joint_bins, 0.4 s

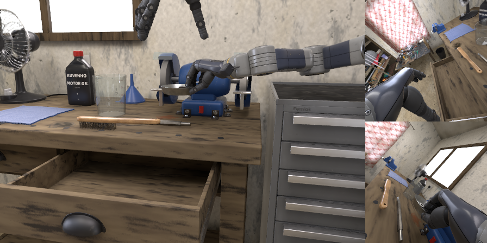R joints 51 79 -91 105 3 -80 83, 616 -284 1000, 55 -31 -78, 72 -30 63, 0, tips 16 43 123, 20 55 125, 3 53 125, -12 57 121, -27 52 110. L joints 10 110 -70 66 67 -98 67, 590 16 1154, 2 -9 -100, -97 -23 0, 96, tips 15 12 123, 21 -106 124, 4 -106 125, -13 -107 122, -28 -104 102. Torso joints 519. Camera 431 618 1134, 22 -94 -25, -97 -23 0

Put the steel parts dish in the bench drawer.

104 130 129 111 130 139 130 0 128 128 128 128 128 128 128 128 128 128 128 128 128 128 128 128 128 128 127 128 128 128 255 128 128 128 128 128 128 128 128 128 128 128 128 128 128 128 127
